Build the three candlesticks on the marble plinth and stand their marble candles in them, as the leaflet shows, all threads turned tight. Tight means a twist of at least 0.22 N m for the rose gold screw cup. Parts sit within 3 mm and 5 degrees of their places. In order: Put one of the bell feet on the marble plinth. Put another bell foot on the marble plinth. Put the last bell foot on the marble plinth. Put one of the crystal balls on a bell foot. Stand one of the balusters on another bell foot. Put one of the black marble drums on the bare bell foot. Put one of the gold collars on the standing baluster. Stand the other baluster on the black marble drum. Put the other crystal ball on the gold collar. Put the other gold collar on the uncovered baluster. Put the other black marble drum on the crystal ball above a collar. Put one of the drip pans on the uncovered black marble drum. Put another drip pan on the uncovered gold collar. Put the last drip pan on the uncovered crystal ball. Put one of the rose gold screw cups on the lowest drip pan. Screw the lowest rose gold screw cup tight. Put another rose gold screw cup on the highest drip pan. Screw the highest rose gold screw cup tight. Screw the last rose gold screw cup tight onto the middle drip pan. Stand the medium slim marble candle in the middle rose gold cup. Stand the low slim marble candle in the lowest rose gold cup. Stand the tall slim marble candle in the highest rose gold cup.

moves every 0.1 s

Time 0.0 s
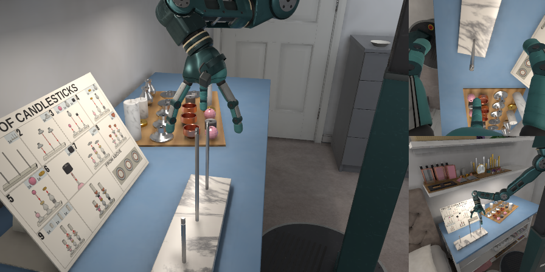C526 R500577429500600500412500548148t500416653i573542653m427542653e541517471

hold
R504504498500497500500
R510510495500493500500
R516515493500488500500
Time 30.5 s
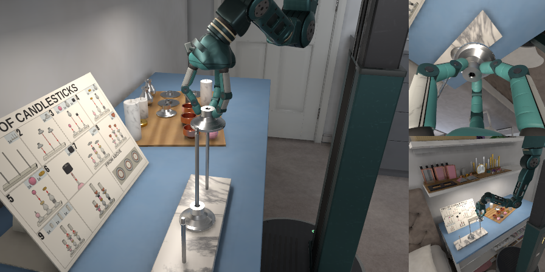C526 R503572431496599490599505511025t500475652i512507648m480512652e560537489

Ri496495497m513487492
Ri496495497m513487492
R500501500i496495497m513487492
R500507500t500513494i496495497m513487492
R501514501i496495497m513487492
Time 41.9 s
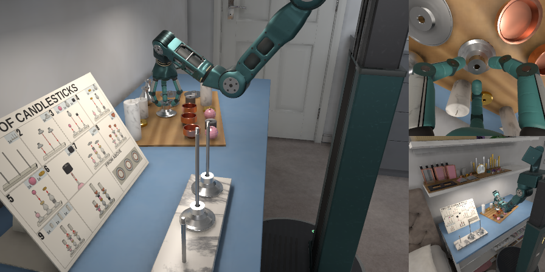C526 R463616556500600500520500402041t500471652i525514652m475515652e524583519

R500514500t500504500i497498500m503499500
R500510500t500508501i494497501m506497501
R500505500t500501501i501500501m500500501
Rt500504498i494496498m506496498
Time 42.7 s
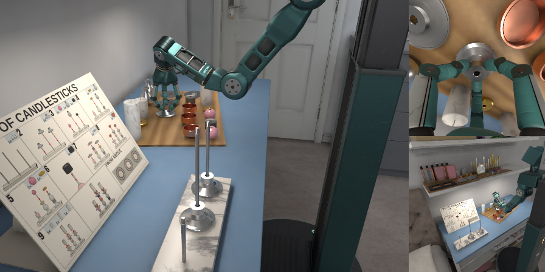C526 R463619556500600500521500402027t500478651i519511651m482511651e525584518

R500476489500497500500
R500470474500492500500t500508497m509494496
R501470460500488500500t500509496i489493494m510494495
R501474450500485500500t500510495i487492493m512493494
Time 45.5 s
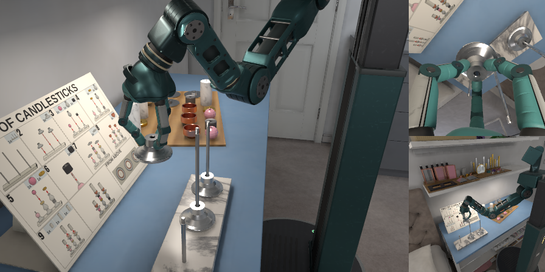C526 R475579405500600501599500512026t500479651i518511651m482510651e525562449

R521499447499485500500
R523501449499485500500
R523503450499486500500
R524507451499486500500i486491493m513491494
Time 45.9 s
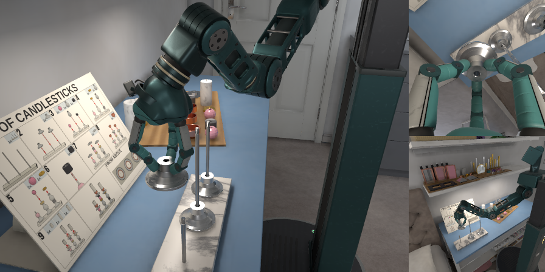C526 R484580383500600500595500532026t500479651i518511651m482510651e530555439

R524512454499487500500i486491493m513491494
R518515466500490500500i486490492m513491493
R511514479499494500500i486490492m513491493
R505509492499497500500t500510496i486490492m513491493
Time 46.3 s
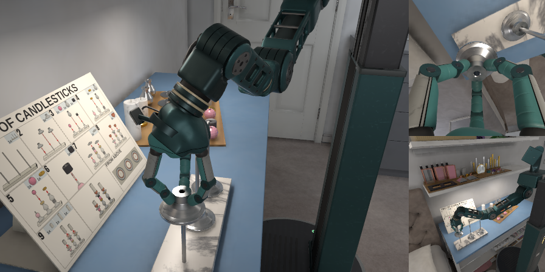C526 R491586370500600500590499544026t500479651i518511651m482510651e535550433

Ri486490492m513491493
Ri486490492m513491493
Ri486490493m513491493
R500499500i486490493m513491493
Ri486490493m513491493
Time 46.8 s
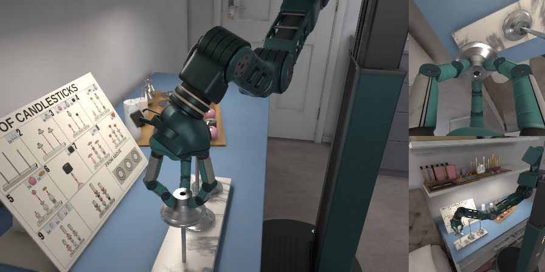C526 R491587370500600500589500545026t500478651i518511652m482510651e535550434

R500500500i486490492m513491493
R500502501i486490492m513491493
R500504501500500501500i486490492m513491493
R500505501i486490492m513491493
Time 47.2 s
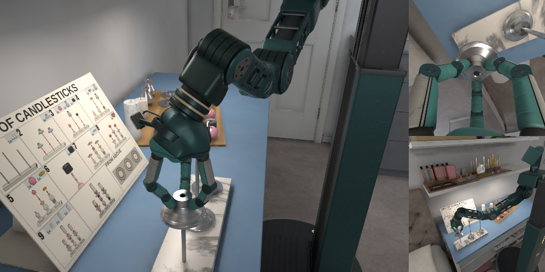C526 R491588370500600500589500545026t500478651i518511652m482510651e535551434

R500506500i486490492m513491493
R500506500i486490492m513491493
R500505501i486490492m513491493
R500504501i486490492m513491493
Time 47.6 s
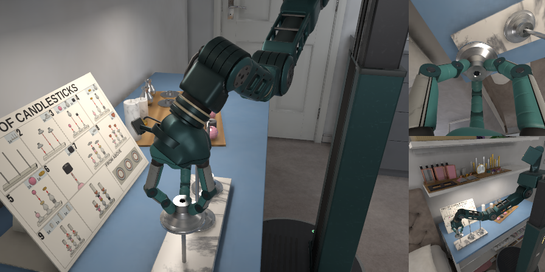C526 R491590370500600500589500545026t500478651i518511652m482510651e536552434

R500503500i486490492m513491493
Ri486490492m512490493
Ri486490492m512490493
Ri486490492m512490493
Ri486490492m512490493
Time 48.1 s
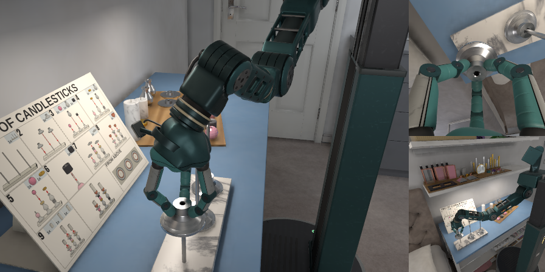C526 R491592370500600500589500545026t500478651i518511652m482510651e536552434

R500505500i486490492m512490493
R500516500i487490492m512490493
R501525501i487490492m512490493
R500528500i487490493m512490493
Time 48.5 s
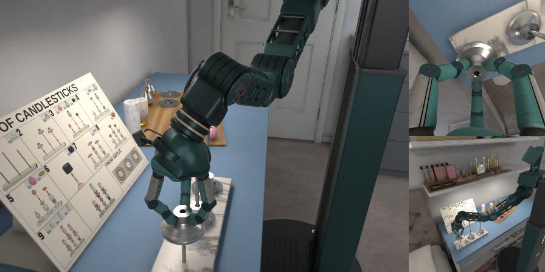C526 R491597370500600500589500545026t500478651i518511651m482510651e536554435

R500528500i487490493m512490493
R500527500i487489493m512490493
R500527500i486489492m512490493
R500527500i486489492m512490493
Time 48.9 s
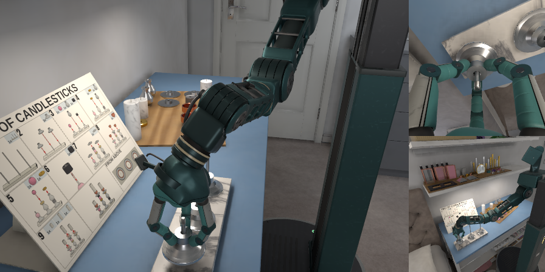C526 R491609370500600500589500545026t500478651i518511651m482510651e537556437

R500522500i487489492m512490493
R500514500i487489492m512490493
R500505500i487489492m512490493
Ri487489492m512490493
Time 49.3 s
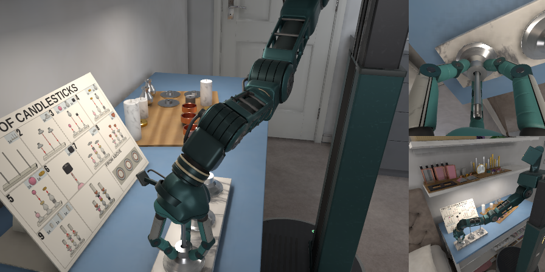C526 R491616370500600500589500545026t500478651i518511651m482510651e537557437

R500500500i487489492m512490493
Ri487489492m512490493
Ri487489492m512490493
Rt500505498i493494497m506495497
Rt500501500i499500500m501500500
R500499500t500499500i501500500m499500500
R500499500t500498500i501501500m499501500
R500492500t500498500i502501500m498501500
R500478500t500497500m498501500
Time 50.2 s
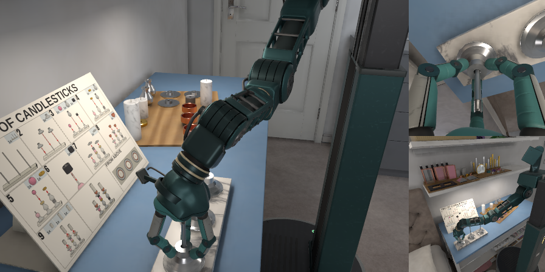C526 R491614370500600500589500545031t500476652i521512652m480512652e537557437

R500465500t500495500i505503500m495503500
R500455501t500495500i505503500m495503500
R499454503500501500500t500495500i505503500m495503500
R497460507t500492501i507504501m492504501
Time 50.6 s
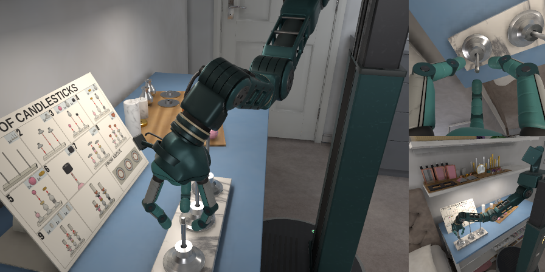C526 R491596371499600499590501544043t500470652i526515652m475515652e536555436

R491471518500503499500
R484479532500506500500t500495500i505503500
R479486544500509500500
R478490548500510500500
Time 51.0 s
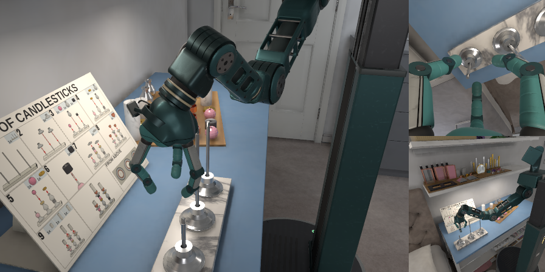C526 R484587385499600499594501535055t500464652i531518652m469518652e533559440

R480494550500510500500
R482497551500510500500
R484499551500510500500
R486501553500511500500
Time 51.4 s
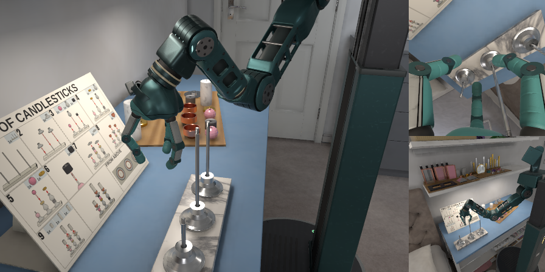C526 R476586406498600498598502521056t500464652i532518652m469518652e529567451

R490504554500511500500
R493506554501510501500
R497508553501510501500
R500509554500511500500
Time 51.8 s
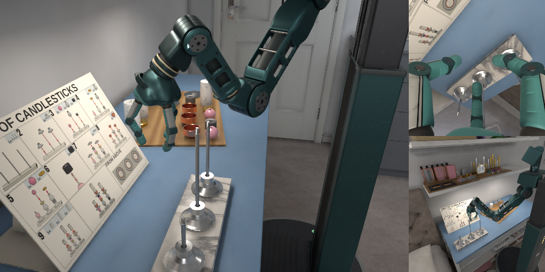C526 R474589429497600498600503506056t500464652i532518652m469518652e528576462

R502511554500511500500
R504512553500511500500
R507512552501511500500
R508511552501511501500
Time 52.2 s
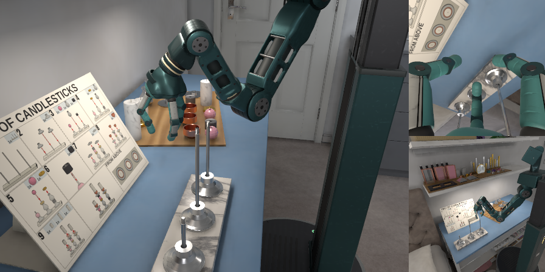C526 R476594451496600498599503490056t500464652i532518652m469518652e532584475

R509511552500511501500
R509510551500511500500
R509508552500512500500
R509506553501512501500
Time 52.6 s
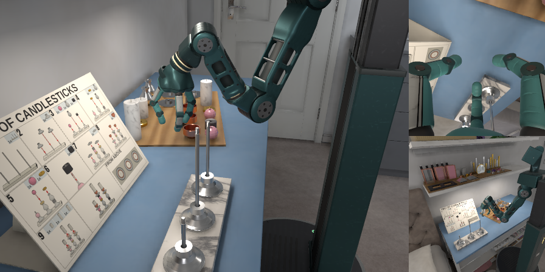C526 R480597473495600498596504473056t500464652i532518652m469518652e538590486

R509504553501512501500
R508502553501513501500
R508500553501514501500
R510500553501514500500
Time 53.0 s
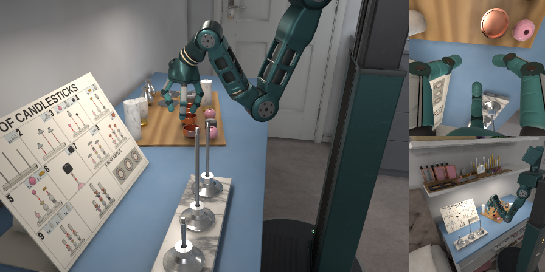C526 R483598496493600499589506455056t500464652i532518652m469518652e542594496

R511499553501514500500
R513500552501514500500
R515501551501514499500
R518503551501515498500
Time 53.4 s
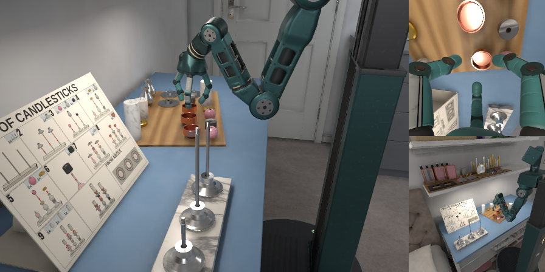C526 R489598518494600501578506438056t500464652i532518652m469518652e545595503

R521506550500516498500
R524509548500516497500
R525514544500516497500
R525519540500516497500
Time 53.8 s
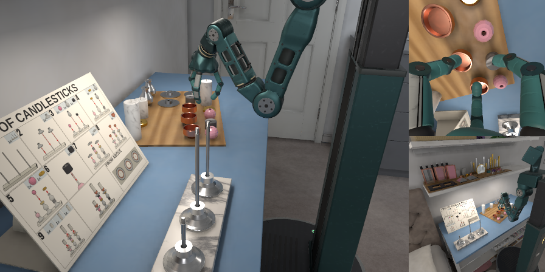C526 R499603537498600501561502421056t500464652i532518652m469518652e551596508

R521522531499513497500
R514523520500509498500
R507518509
R502509503
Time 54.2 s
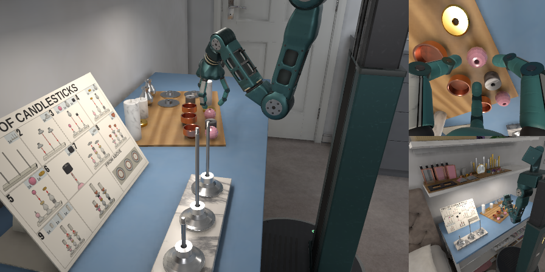C526 R505611545500600500553500415056t500464652i532518652m469518652e558597508

R500502500500500500500
hold
hold
R500505501
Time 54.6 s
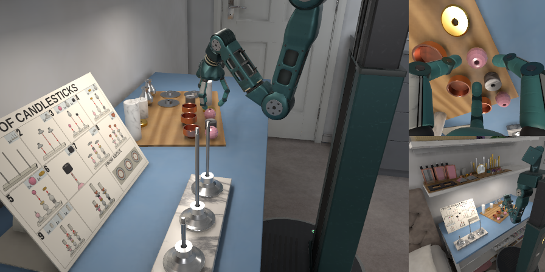C526 R505611545500600500552500415056t500464652i532518652m469518652e558597508

R500512501500501500500t500502500i498499500m501499500
R500522500t500503499i496498499m504497499
R500528500t500501500i499499500m502499500
R500523500t500506500i495497500m506497500
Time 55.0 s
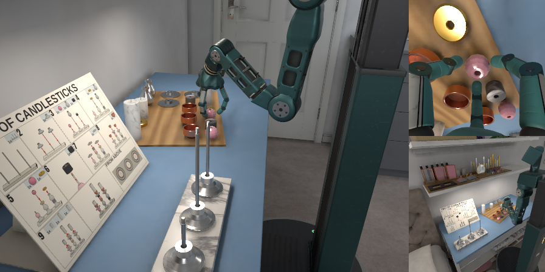C526 R505621545500600500552500414051t500466652i529517652m472516652e563598506

R500514500t500510501i491495501
hold
Rt500504500i499500500m504498500
Rt500502499i496498498m504498499
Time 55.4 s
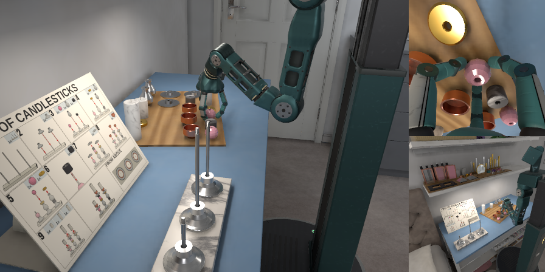C526 R505623545500600500552500414041t500473653i526515653m475515653e565598505

Rt500507497i490494495m511494496
R500498500t500510496i486492494m512493495
R499486498500499500500
R495473495500497500500
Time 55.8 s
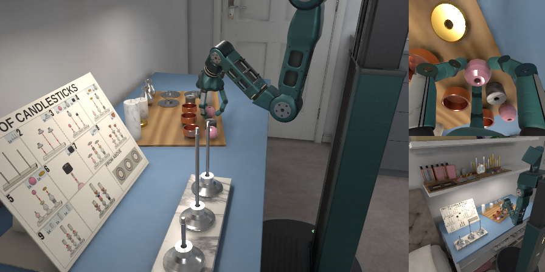C526 R504619544500600500553500415038t500474652i524514652m476514652e564598505

R486465485500493500500
R477464475500489500500i487493495m513493495
R470469466500486500500t500511496i485492494m514492494
R467476461500484500500t500512495i483491493m516491493
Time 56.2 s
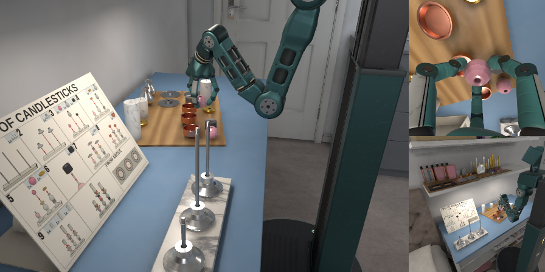C526 R494606533500600501566501425038t500474652i524514652m476514652e552596508

R467482457500484499500t500513495i482490492m517491492
R469485456499484500500
R470487454499484500500
R472488452499484500500
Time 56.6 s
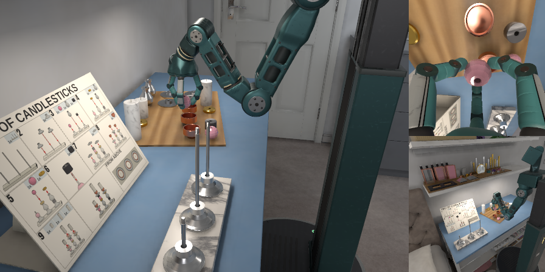C526 R481600514500600501582500442038t500474652i524514652m476514652e540593504

R474489449499485500500
R477490448499485500500
R480490448500485501500
R483490448500486501500
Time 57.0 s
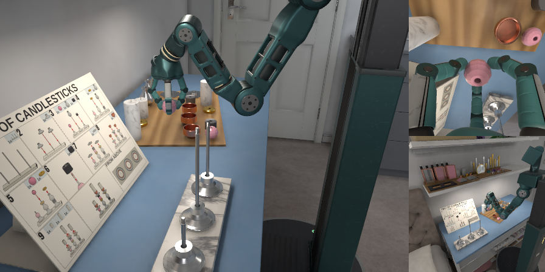C526 R472596492500600501592500462038t500474652i524514652m476514652e531589495

R486491447499486500500
R488491447499486500500
R491490446499487500500
R493490445499487501500
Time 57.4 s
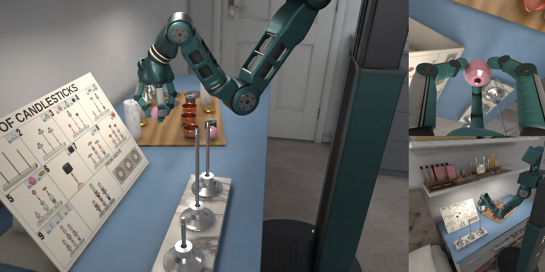C526 R467592470501600501598500480038t500474652i524514652m476514652e525584485

R496490444499487501500
R499491444499487500500
R502491445500487500500
R503491445500487500500
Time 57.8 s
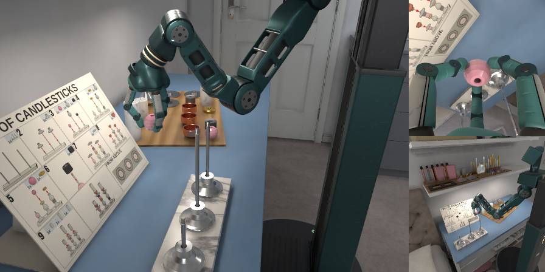C526 R467588446500600501600500500038t500474652i524514652m476514652e523578473

R505491445499488500500
R508492446499489500500
R511493446499488501500
R512494445499488501500
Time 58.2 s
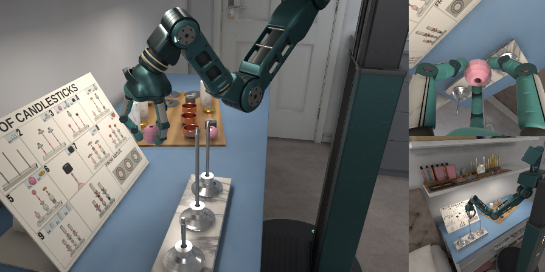C526 R471585423500600501599500517038t500474652i524514652m476514652e524572461

R514495446499488500500t500512495i482491492m517492492
R516496447499489500500i482491492m517492492
R518497447500489500500i482491493m517492493
R520498446500489500500i482491493m517492493
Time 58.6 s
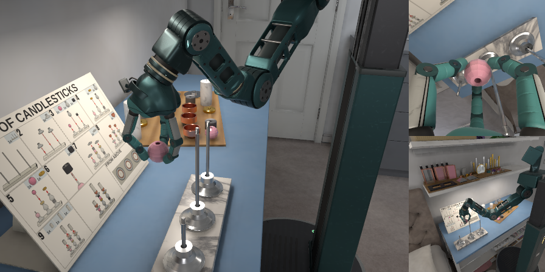C526 R478584400500600501594500533038t500474652i524514652m476514652e527565450

R521500447499489500500i482491493m517492493
R522502449499489500500i482491492m517492492
R522505450499490500500i482491492m517492492
R522508453499491500500i482491492m517492493
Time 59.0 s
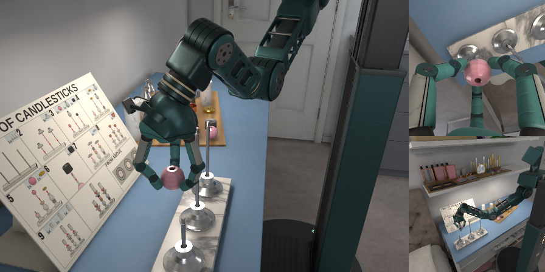C526 R487586378500600501588499547038t500474652i524514652m476514652e532557439

R517511465499493500500i482491492m517492493
R511513478499496501500i482491492m517492493
R505509490i482491492m517492492
R502503497499499500500i482491492m517492492
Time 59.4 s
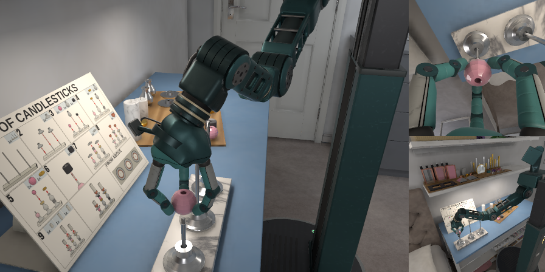C526 R491590370500600500586500552038t500474652i524514652m476514652e535553435

Ri482491492m517492492
Ri482491492m517492493
Ri482491492m517493493
Ri482491492m517493493
R499501501i482491492m517493493
R499503501i482491492m517493493
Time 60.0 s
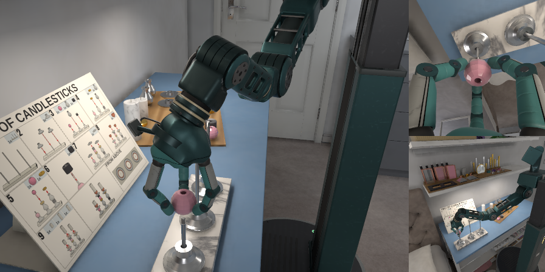C526 R491590370500600500585500552038t500474652i524514652m476514652e535553435

R499505500i482491492m517493493
R499505500i482491492m517493493
R500505500i482491492m517493493
R500506501i482491492m517493493
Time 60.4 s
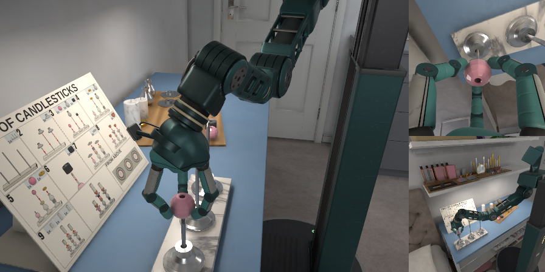C526 R491592370500600500585500552038t500474652i524514652m476514652e535553435

R500506501i482491492m517493493
R500506500i482491492m517493493
R500504500i482491492m517493493
R500502500i482491492m517493493
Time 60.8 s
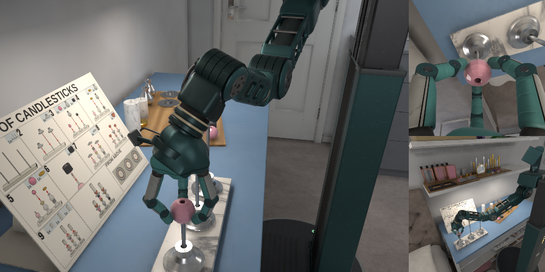C526 R491595370500600500585500552038t500474652i524514652m476514652e535554436

R500500500i482491492m517493493
Ri482491492m517493493
Ri482491492m517493493
R500502500i482491492m517493493
R500514500i482491492m517493493
